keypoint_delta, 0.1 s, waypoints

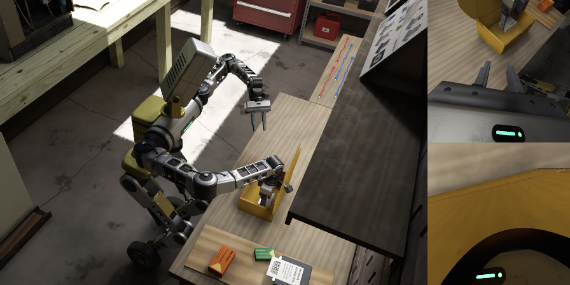R 289 1316 1030, 0 100 0, -44 0 -90, 83. L 269 1190 1332, 12 64 -76, -99 0 -16, 35. Base. Camera 1347, 4 70 72, 100 -5 0

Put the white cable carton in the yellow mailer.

R500509500498500495502500505 B501500500
